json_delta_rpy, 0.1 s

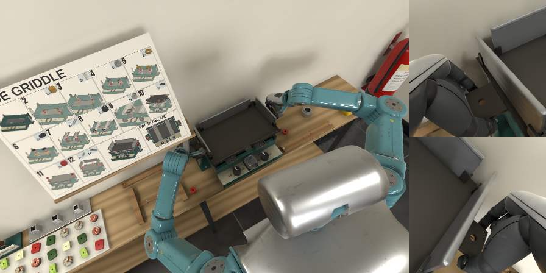R 545 -264 109, -1 0 -100, 100 -1 -1, 23, tips 15 19 124, 16 71 125, 7 44 63. L 546 117 107, -1 -42 -91, -100 1 0, 22, tips 15 -20 124, 15 -71 125, 6 -44 66. Base. Camera 71 209 912, 54 -16 -83, -45 -88 -12

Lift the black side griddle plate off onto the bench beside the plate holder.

{"right": {"grip": 0.09, "middle": {"middle_x": 0.0, "middle_y": 1.0, "middle_z": -0.5}}, "left": {"grip": 0.08, "middle": {"middle_x": 0.0, "middle_y": 0.0, "middle_z": -1.4}}}
